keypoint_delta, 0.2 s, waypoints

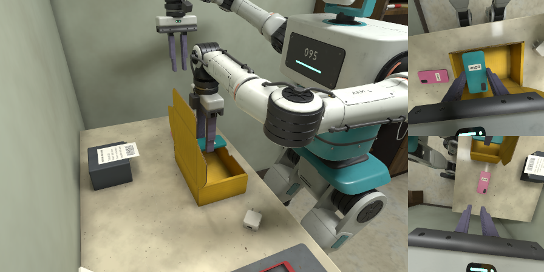R -84 295 907, 3 100 -8, -93 0 -38, 26. L 10 439 645, 0 100 0, 37 0 -93, 57. Base. Camera 540, 1 54 84, 100 -1 0

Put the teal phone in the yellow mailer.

R500500500 L494516498499501505503501495 B500500500
